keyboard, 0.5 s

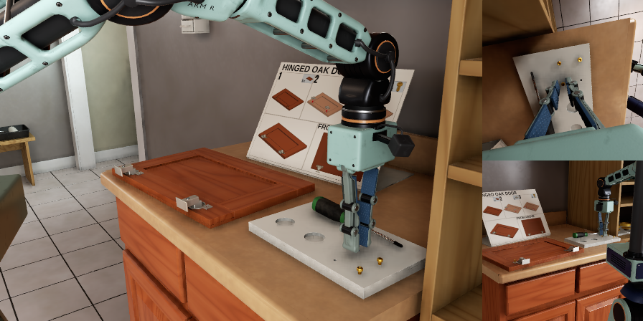R 177 330 655, 0 100 -2, -77 -1 -64, 18. Base. Camera 378, -1 29 96, 100 3 0

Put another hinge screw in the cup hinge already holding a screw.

> f6
